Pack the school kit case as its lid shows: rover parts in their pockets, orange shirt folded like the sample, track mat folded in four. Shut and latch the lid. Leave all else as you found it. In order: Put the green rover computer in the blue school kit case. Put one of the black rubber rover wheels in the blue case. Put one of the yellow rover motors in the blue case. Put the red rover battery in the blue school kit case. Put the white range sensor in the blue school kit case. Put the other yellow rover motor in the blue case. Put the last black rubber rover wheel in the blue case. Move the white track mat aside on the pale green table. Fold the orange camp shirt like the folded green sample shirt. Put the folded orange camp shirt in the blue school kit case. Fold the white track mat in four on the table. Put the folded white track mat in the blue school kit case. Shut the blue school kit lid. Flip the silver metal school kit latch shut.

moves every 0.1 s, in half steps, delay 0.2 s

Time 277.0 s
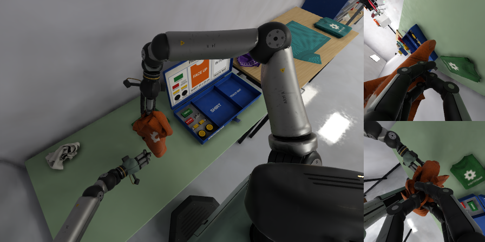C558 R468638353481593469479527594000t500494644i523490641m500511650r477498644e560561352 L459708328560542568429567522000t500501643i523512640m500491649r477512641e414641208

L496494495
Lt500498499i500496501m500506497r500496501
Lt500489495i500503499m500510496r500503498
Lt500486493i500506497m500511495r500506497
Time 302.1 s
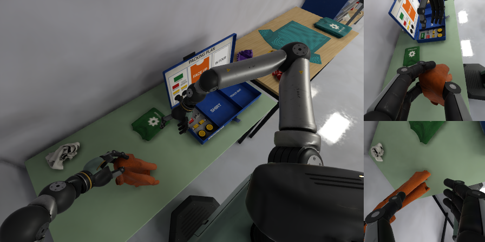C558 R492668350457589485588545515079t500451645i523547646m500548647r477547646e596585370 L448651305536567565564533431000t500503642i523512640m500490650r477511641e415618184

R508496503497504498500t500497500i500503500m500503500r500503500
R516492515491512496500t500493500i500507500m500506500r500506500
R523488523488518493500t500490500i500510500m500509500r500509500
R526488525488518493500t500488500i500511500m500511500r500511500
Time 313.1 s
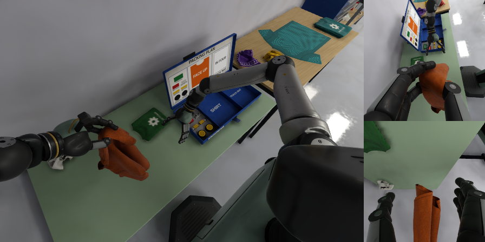C558 R494694358451573452573505432118t500431646i523567647m500567647r477567647e595602375 L449610314543567561556532424000t500503642i523512640m500490650r477511640e411593203

R504500501496494502500t500507499i500496500m500496500r500495500 L518502499500520500500
R503500502496492502500t500506499i500496500m500496500r500495500 L520502497500520500500
R506500502496492502500t500498500i500499500m500499500r500498500 L517502498500518500500
R505500504496494502500t500504501i500494500m500494500r500494500 L517504498500518500500
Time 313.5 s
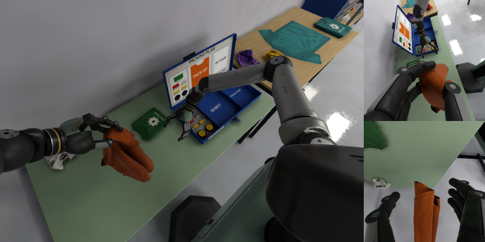C558 R495694359452571448576504435100t500440646i523557647m500557647r477557647e594602375 L453610314551567554545532417000t500502642i523512640m500490650r477511640e411593206

R503500502496494502500t500499500i500498500m500499500r500499500 L518502499500520500500e501482521
R504500501496494502500t500503499m500499500 L518502499500520500500e502474517
R504500501496492502500t500507500i500497500m500497500r500498500 L517502498500520500500e501482521
R506500502497492500500t500501500i500501500m500500499r500501500 L517504498500520500500t500484490e502486527
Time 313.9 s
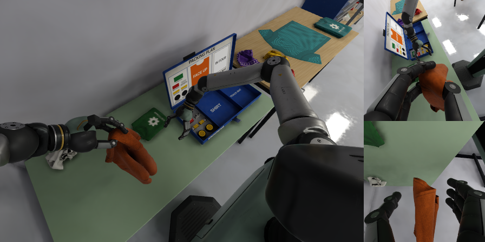C558 R495694360454569443579503439094t500442646i523553647m500554647r477553647e592603375 L456611314559567546533532411000t500502642i523512640m500490650r477511640e411591210

R504500501497494500500t500500499m500501500 L518504499500518500500e504486528
R503500502496494502500t500499499 L518502499500518500500e505478524
R504500501494492501500m500501500 L518502499500520500500
R506500502496492502500 L517502498500520500500
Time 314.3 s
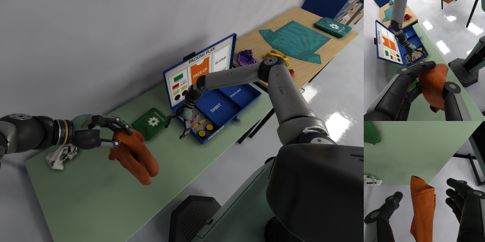C558 R496695360457566439583502444092t500444645i523554647m500554647r477554647e589603376 L460613314566567536518532407000t500502642i523512640m500490650r477512640e411586215

R506502502496494502500 L518504499500520500500e505478529
R503502502496494502500 L518502499500520500500e508470526
R504500501496492502500 L518502499500518500500e508476529
R504500501496492502500 L518504499500518500500e509480532
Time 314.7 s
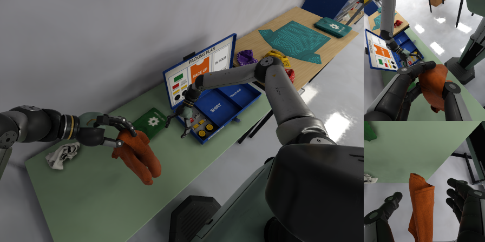C558 R497695361460563434586501449092t500444645i523554647m500554647r477554647e585604376 L464614314570566525503532405000t500502642i523512640m500490650r477512640e413582220

R503500502496494502500 L518502499500520500500e510474533
R504500501496494499500 L518504499500520500500e513470532
R504500501496494502500 L518504499499520502500
R504500501496494502500 L518504496499518502500
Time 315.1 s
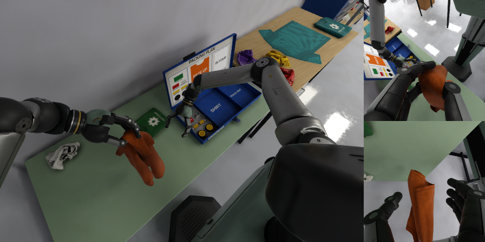C558 R497696362463561430588501453092t500444645i523554647m500554647r477554647e582604375 L468615314573566515489532406000t500502642i523512640m500490650r477512640e415577225

R506500502496492502500 L520502497500518500500
R503500502496492502500 L517502498500518500500e516474532
L511500498502512501500e513476522
Le507488510
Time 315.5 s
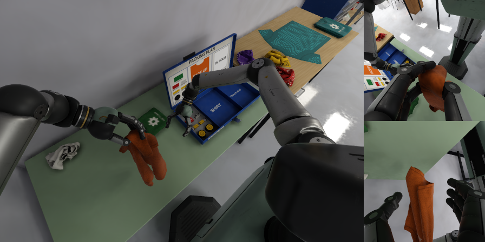C558 R498696363466558426591501458092t500444645i523554647m500554647r477554647e578605375 L471616314574567504476532408000t500501642i523512640m500489650r477512640e417572232

hold
hold
hold
hold
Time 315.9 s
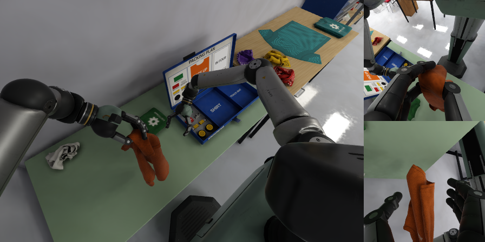C558 R498696363466557425591500459092t500444645i523554647m500554647r477554647e578605375 L472616314574567501472532410000t500501642i523512640m500489650r477512640e418571232

hold
L501500496
hold
hold
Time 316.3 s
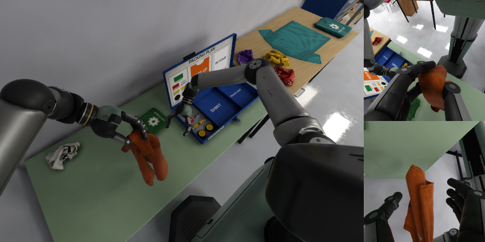C558 R498696363466557425591500459092t500444645i523554647m500554647r477554647e578605375 L472616314574567501472532409000t500501642i523512640m500489650r477512640e418571232

L504498495
hold
hold
hold
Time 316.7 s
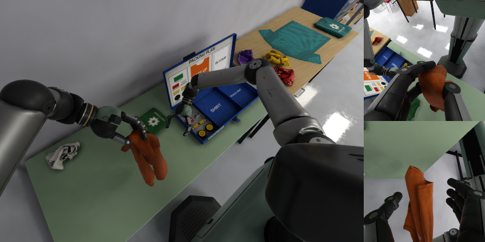C558 R498696363466557425591500459092t500444645i523554647m500554647r477554647e578605375 L472616313574567501472532409000t500501642i523512640m500489650r477512640e418571232

hold
hold
hold
hold
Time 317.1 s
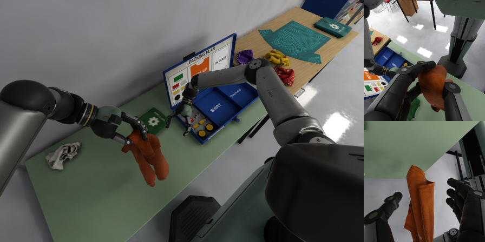C558 R498696363466557425591500459092t500444645i523554647m500554647r477554647e578605375 L472616314574567501473532409000t500501642i523512640m500489650r477512640e418571232

hold
hold
hold
hold
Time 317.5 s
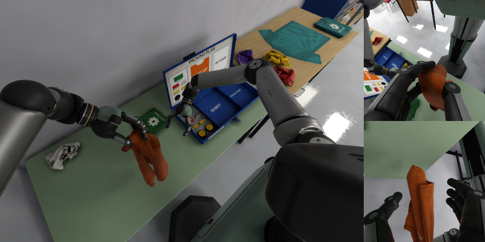C558 R498696363466557425591500459092t500444645i523554647m500554647r477554647e578605375 L472616314574567501472532409000t500501642i523512640m500489650r477512640e418571232

hold
hold
hold
hold
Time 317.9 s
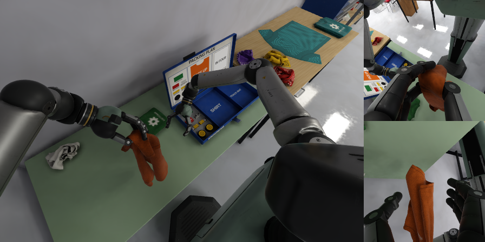C558 R498696363466557425591500459092t500444645i523554647m500554647r477554647e578605375 L472616314574567501472532409000t500501642i523512640m500489650r477512640e418571232

hold
hold
hold
hold
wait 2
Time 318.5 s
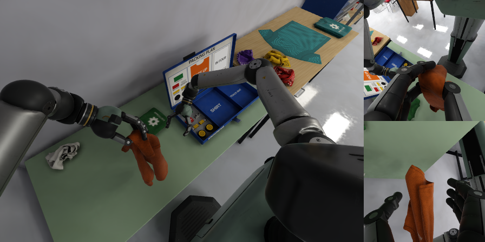C558 R498696363466557425591500459092t500444645i523554647m500554647r477554647e578605375 L472616314574567501472532409000t500501642i523512640m500489650r477512640e418571232

hold
hold
hold
hold
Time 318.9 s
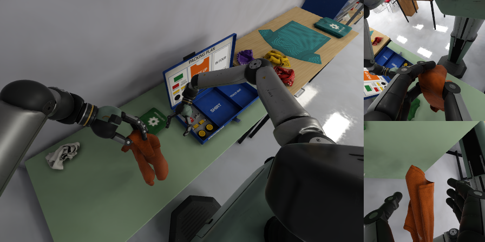C558 R498696363466557425591500459092t500444645i523554647m500554647r477554647e578605375 L472616314574567501472532409000t500501642i523512640m500489650r477512640e418571232

hold
hold
hold
hold
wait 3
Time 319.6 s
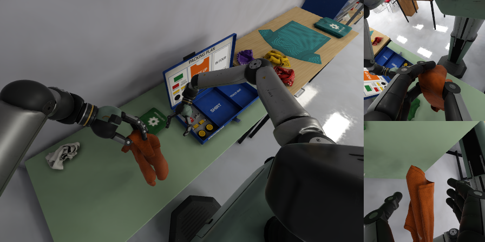C558 R498696363466557425591500459092t500444645i523554647m500554647r477554647e578605375 L472616314574567501472532409000t500501642i523512640m500489650r477512640e418571232

hold
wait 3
R499498492497500500500t500504500i500497500m500497500r500497500 L501498498500506500500
R495500486493498502500t500508500i500494500m500493500r500493500 L501498498500510500500
R494502485492498504500t500510500i500491500m500490500r500490500 L503498500500512500500
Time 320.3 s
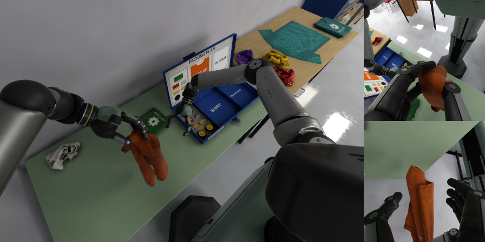C558 R498696363466557425591500459092t500444645i523554647m500554647r477554647e578605375 L472616313574567501472532410000t500501642i523512640m500489650r477512640e418570233

R495502486492498504500t500510500i500489500m500489500r500489500 L504498498500512500500e521470526
R496500485490498503500i500489500m500489500r500489500 L504500498500512500500
R495500484490498503500t500505500i500489500m500490500r500490500 L502498497500512500500
R492500484492498504500t500505500i500495500m500495500r500495500 L502498497500512500500e527466528
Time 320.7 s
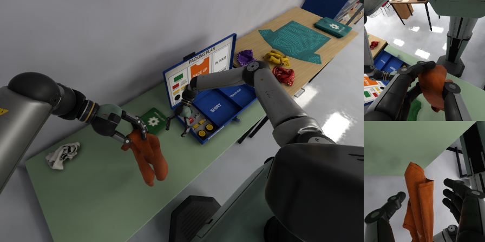C558 R497697360466551421592500461071t500454645i523544647m500543647r477543647e576609375 L472616314574567494464532413000t500501641i523512640m500489650r477512640e422565237

R492500484492498504500t500507500i500496500m500496500r500496500 L501498498500512500500
R494500485492498504500t500505500 L502500497500512500500
R495502486492500504500t500505500 L502500497500512500500
R494500485490500503500t500504500i500497500m500497500r500497500 L502498497500512500500
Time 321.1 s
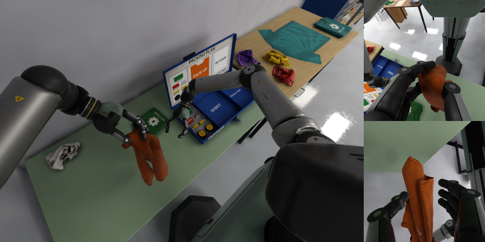C558 R495697357467545417593499462058t500460645i523536647m500536647r477535647e574612374 L472616314574567487456532416000t500501641i523512640m500489650r477512640e427559242

R495500484490498503500t500501500i500499500m500499500r500499500 L504498498500512500500
R494500485492498504500t500501500 L504498498500512500500
R494502485492498504500m500501500r500501500 L502500497500512500500
R494500485492498504500 L502500497502512501500
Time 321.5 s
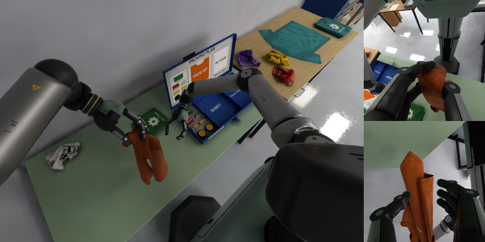C558 R494697354467538414593499463053t500463645i523534647m500534647r477534647e572616373 L472616314572566480449532421000t500501641i523512640m500489651r477512640e433554247

R492500484492498504500 L502500497500512503500
R493500482490498503500 L504498498500512500500
R494500485490500503500 L504498498500512500500
R494502485492500504500 L502500497500512500500
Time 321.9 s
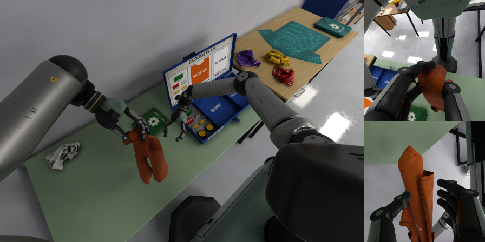C558 R492698351467532411594500465053t500464645i523534647m500534647r477534647e569620372 L472616314569567474441532426000t500501641i523512640m500489651r477512640e439549252

R494500485492498504500 L502500497500512500500
R493500482490498503500 L501498498500512500500
R495502484490498503500 L500498497500512500500
R494500485492498504500 L501500496500512500500
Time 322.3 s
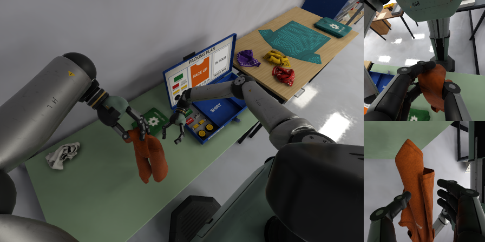C558 R490698349467525409594500466053t500464645i523534647m500534647r477534647e567624370 L472616314567567468435532432000t500501641i523512640m500489651r477512640e446545256

R494500485492498504500 L502500497500512500500
R496498489
hold
hold
